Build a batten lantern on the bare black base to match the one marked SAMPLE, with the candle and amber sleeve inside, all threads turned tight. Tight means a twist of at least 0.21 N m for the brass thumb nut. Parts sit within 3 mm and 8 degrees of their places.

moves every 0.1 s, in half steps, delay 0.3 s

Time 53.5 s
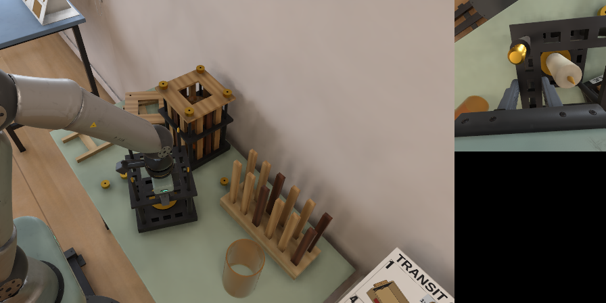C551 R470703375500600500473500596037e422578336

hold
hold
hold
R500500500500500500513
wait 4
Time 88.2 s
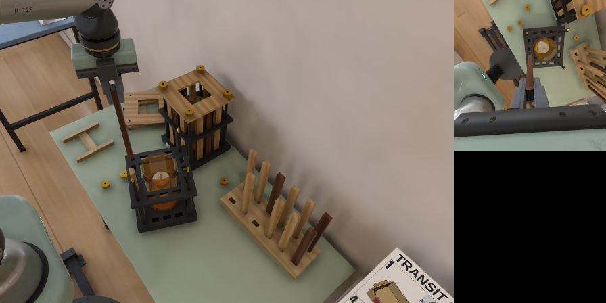C551 R449627387500600499596500527011e402545313

R500576500
R500550500
R500524498
hold
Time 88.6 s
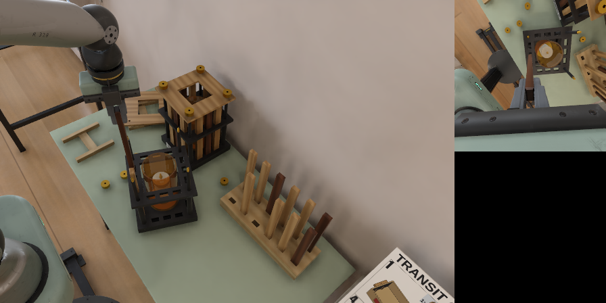C551 R448646388500600499596500527011e405546320

R500500500
hold
R500502500
R500512500
R500522498
R500526498
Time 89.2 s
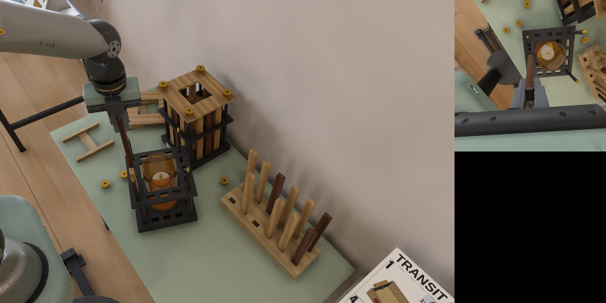C551 R448649388500600500596500527011e405546322

R500528500
R500544500
R500562500
R502574500
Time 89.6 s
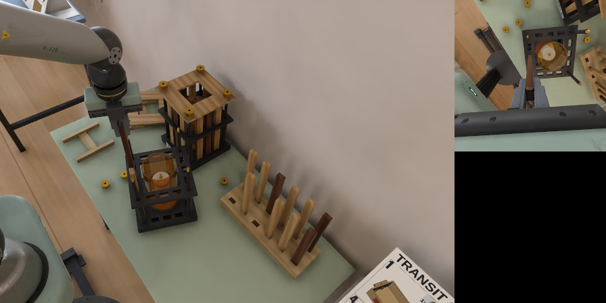C551 R448654387500600500596500527011e407546324

R500580500
R500580500
R500578500
R500564500
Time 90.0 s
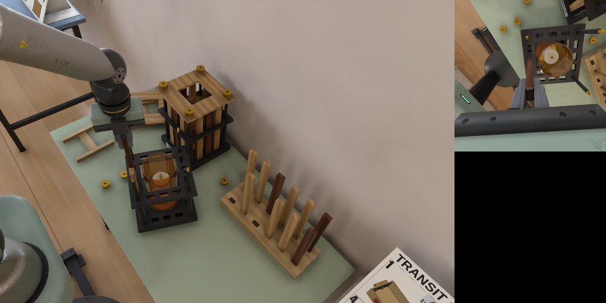C551 R448668387500600500596500527011e411549334

R500546500
R500532500
R500524500500502500511
R500512498
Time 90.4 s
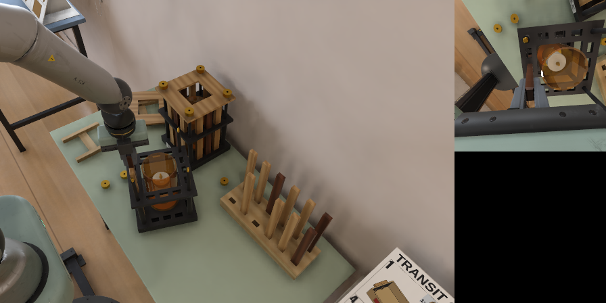C551 R448684387500600499596500527011e416553345

R500504498500500500500
hold
hold
hold
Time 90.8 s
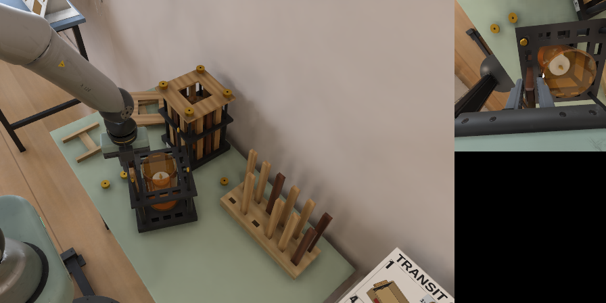C551 R448688387500600500597500526022e417555347

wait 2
R500480500
R500458500
R500438500
R506428501500498500508
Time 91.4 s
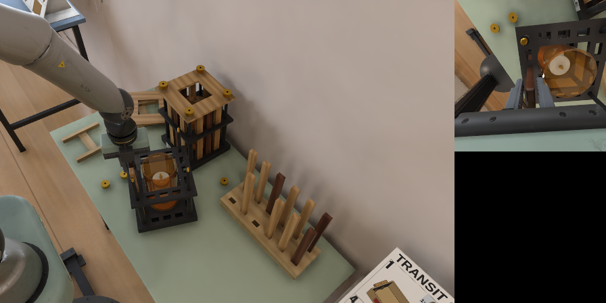C551 R448688387500600499597500526022e417554346

R529440506500494500500
R556462510500492500500
R583486514500488500500
R599500516500484500500
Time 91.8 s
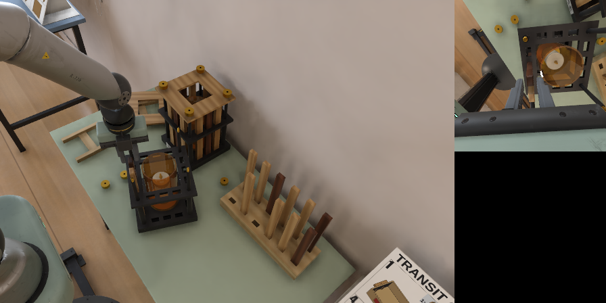C551 R450674388501600500596499528030e413550337

R606506517500484500500
R606510517500484500500
R603510515500482500500
R604510517500482500500
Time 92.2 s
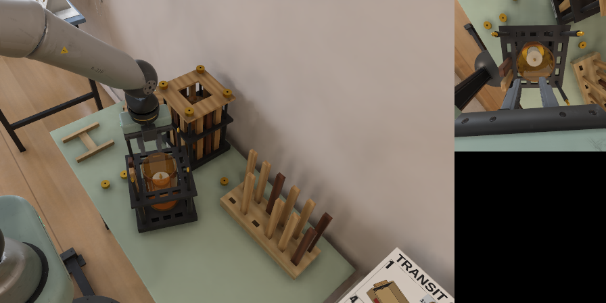C551 R469671391500600500593500537030e422554343

R606510517500484500500
R606510517500484498500
R604508517502484498500
R604508517502484500500
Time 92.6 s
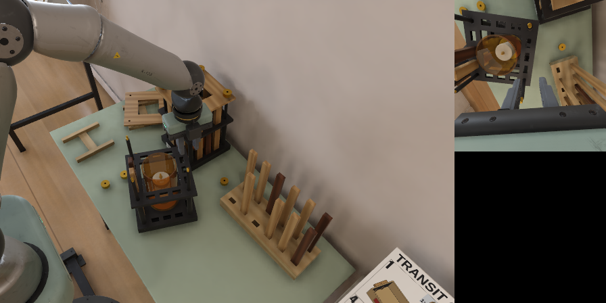C551 R492673394499600500587501549030e436563350

R603510515500484500500
R597510516500484498500
R575506513502488498500
R552504509502492500500
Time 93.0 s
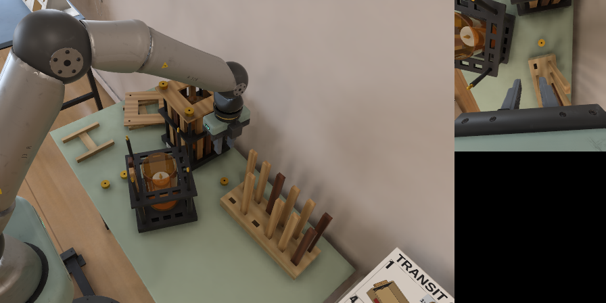C551 R516675398499600500580501560030e451575355

R527502504
R506502501500498498500
hold
hold
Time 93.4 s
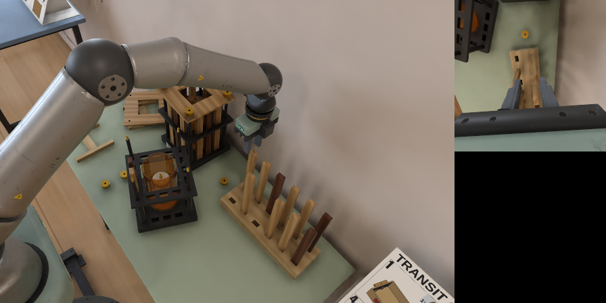C551 R530677400499600500575500566030e459584356

R502500500
hold
R500508500
R500524500500498500500
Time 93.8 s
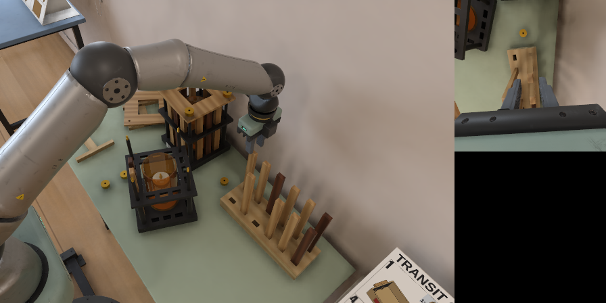C551 R531677400500600500575500567030e459583357

R500540500
R500550500
R500548500
R500538500
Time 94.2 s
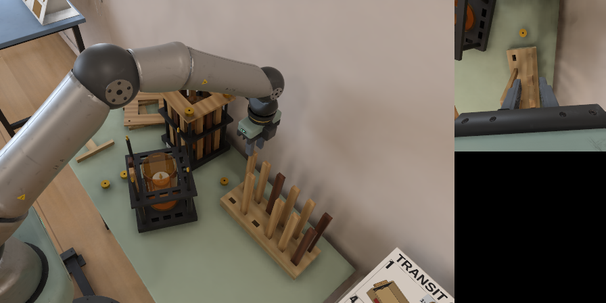C551 R531682400500600500574500567030e460585357

R500522500
hold
hold
R500500500500500500470
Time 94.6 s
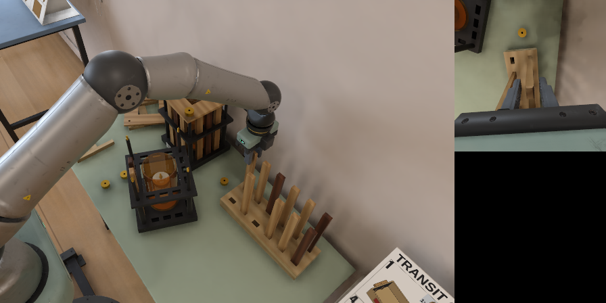C551 R531690400500600500574500567030e462589359

hold
hold
hold
hold
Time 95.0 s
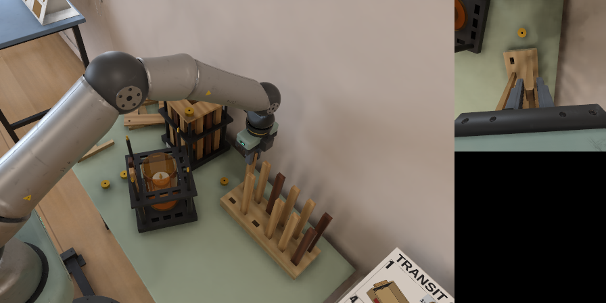C551 R531690400500600500574500567011e462589359

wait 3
R500496500
R500478500
R500456500
R500436500
R496422499
R477420497500502500500
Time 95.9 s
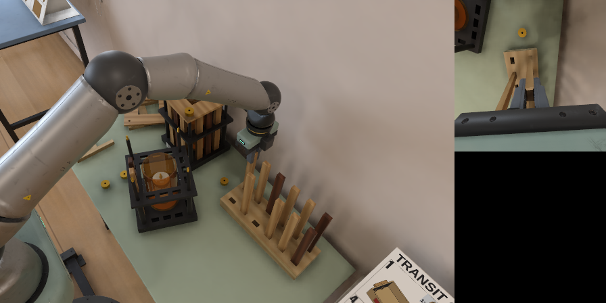C551 R531687400500600500574500567011e461587358

R457424498500506500500
R437430499500510502500
R425436497500512502500
R421440496500514500500
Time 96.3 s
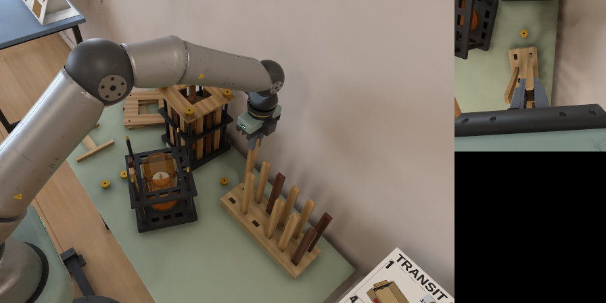C551 R527670400501600500575499566011e454577355

R419440496498514500500
R419442496498512502500
R419442496500512502500
R419442496500514500500
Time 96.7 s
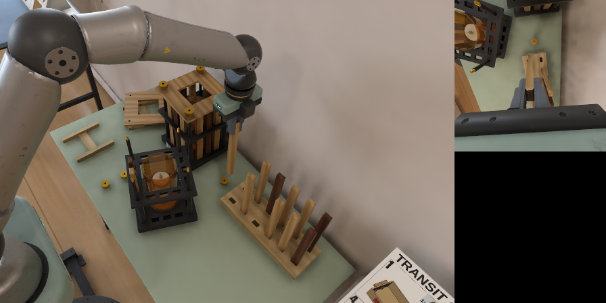C551 R511656399501600501581499558011e439564350

R417442496498514500500
R417446498498514502500
R417448498500514502500
R413450497500514500500
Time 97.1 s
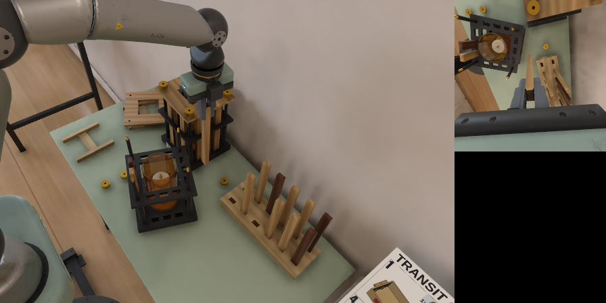C551 R492643398501600500587499550011e425554342

R410450495500514500500
R412454495500514500500
R413456497500514502500
R413460497498514502500
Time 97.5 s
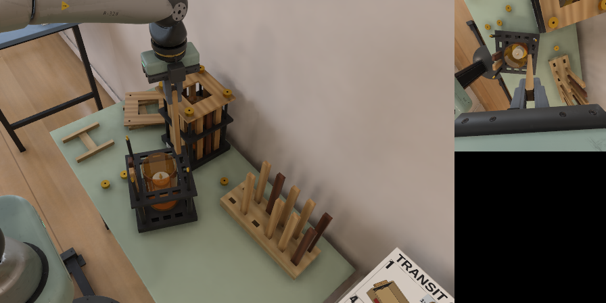C551 R473631398501600500592499540011e413549331

R417468498498512500500
R437494497500510500500
R459522498500508502500
R480554501
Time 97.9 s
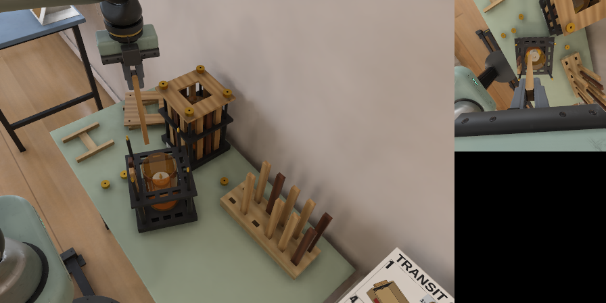C551 R454622397500600500595500530011e405546321

R494578501500500500500
R500590500
R502588500
R500570500
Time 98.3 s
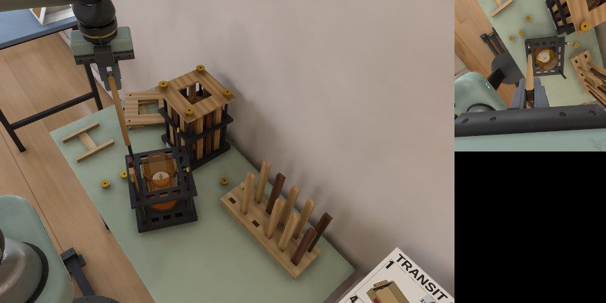C551 R446630397500600500597500526011e405546321

R500548500
R500524500
hold
hold
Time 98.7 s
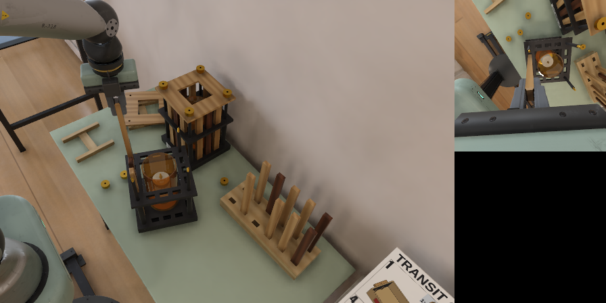C551 R446648397500600500597500526011e407547327

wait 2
R502500498498500500500
R502502498496500499500
R500502500496500499500
R498500500
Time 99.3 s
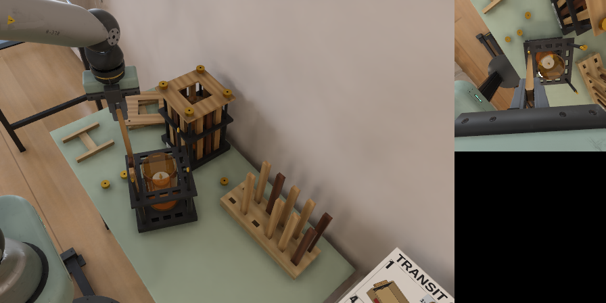C551 R446649397500600500597500526011e407547327

hold
hold
hold
R500504500
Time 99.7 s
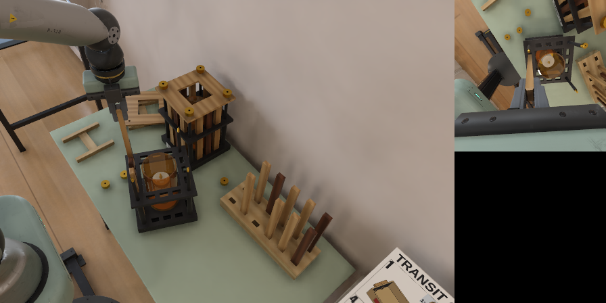C551 R446649396501600498597500526011e407547328

R500510500500502500500
R500512500502504500500
R500510500
R500510500
R500512500500502502500
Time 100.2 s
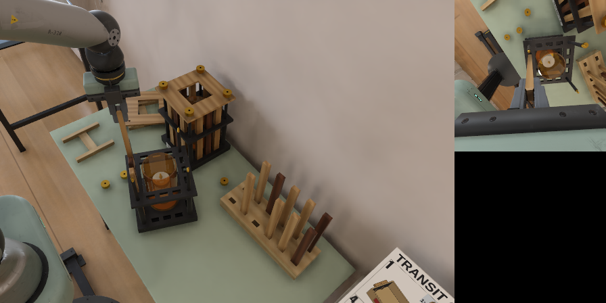C551 R446651396501600498597500525011e408547329

R500512500
R500510500
R500510500
R500510500
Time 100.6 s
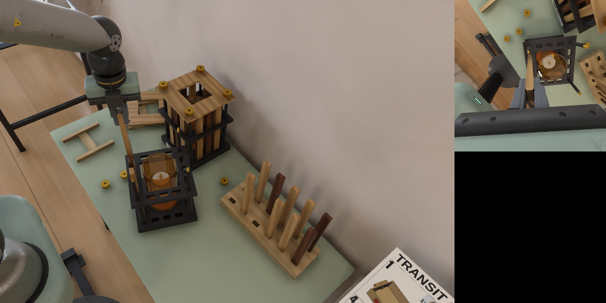C551 R446653396500600499597500523011e408548330

R500508500
hold
hold
R500518500
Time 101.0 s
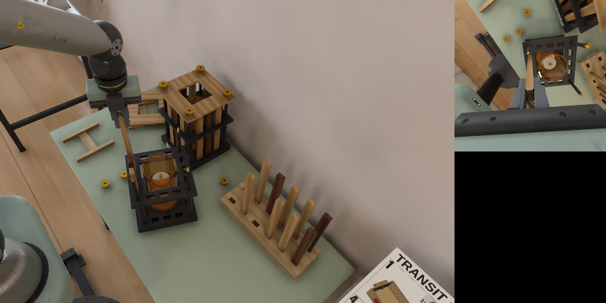C551 R446656396500600499597500523011e409548331

R500540500
R500552500
R500556500
R500556500
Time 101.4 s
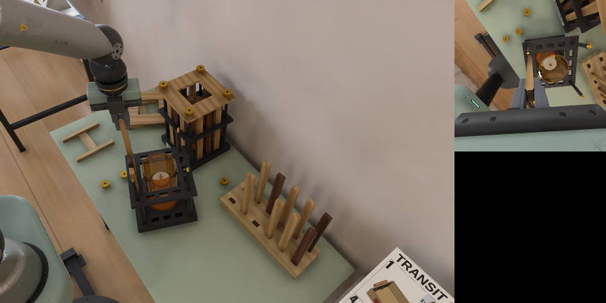C551 R446660396500600499597500523011e410549333

R500556500
R500556500
R500556500
R500550500
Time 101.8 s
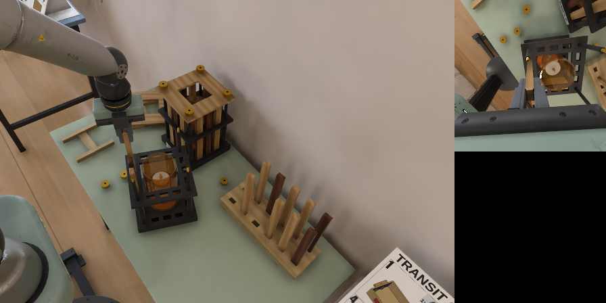C551 R446673396500600499597500523011e413551341

R500540500
R498522500
hold
hold
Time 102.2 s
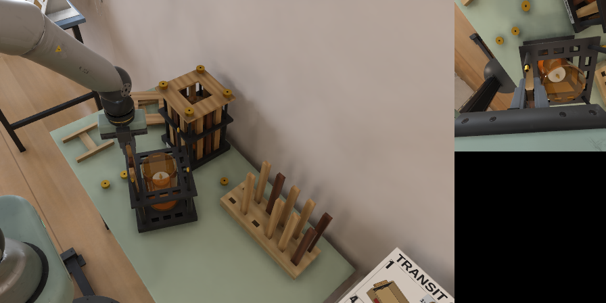C551 R446684396500600499597500523011e417555348

hold
hold
hold
R500500498
hold
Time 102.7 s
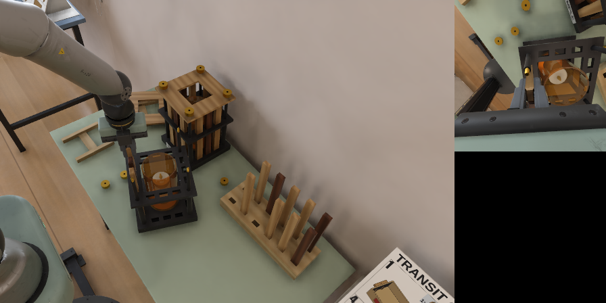C551 R446685397500600499597500523011e417555349

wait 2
R500502500
R500506500
R500510500
R500510500
R500510500
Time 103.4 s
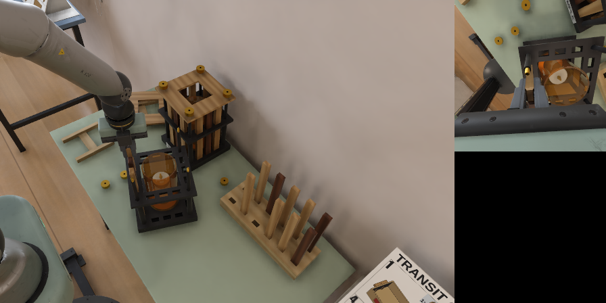C551 R446685396500600499597500523011e417555349

R500512500
R500512498
hold
R500500500
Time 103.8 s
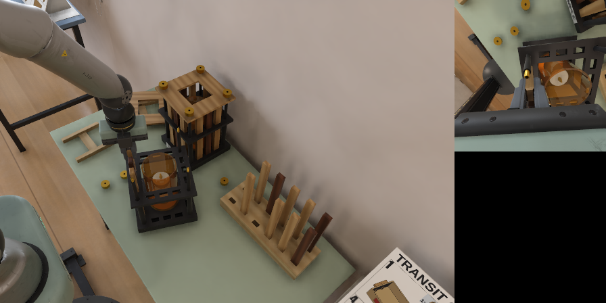C551 R446688396500600499597500523011e418556351

hold
hold
hold
hold
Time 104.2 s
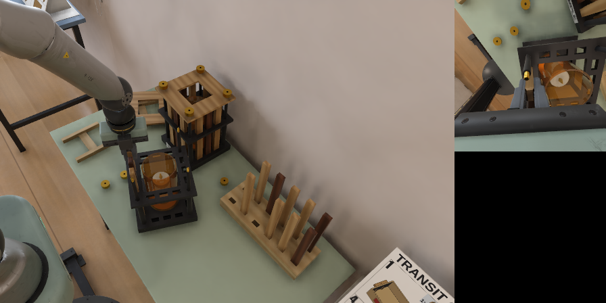C551 R446688396500600499597500523011e418557351

hold
R500502500
R500506498
hold
hold
hold
R500500500
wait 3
R500500500500500500511
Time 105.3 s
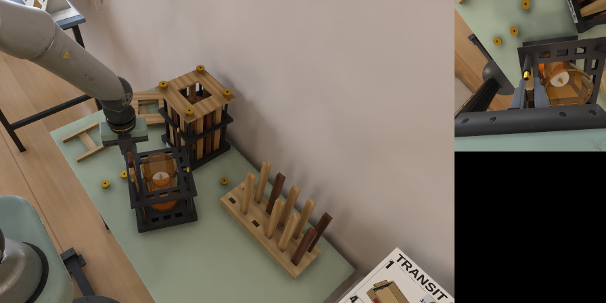C551 R446688396500600499597500523011e418557351

hold
hold
hold
hold
hold
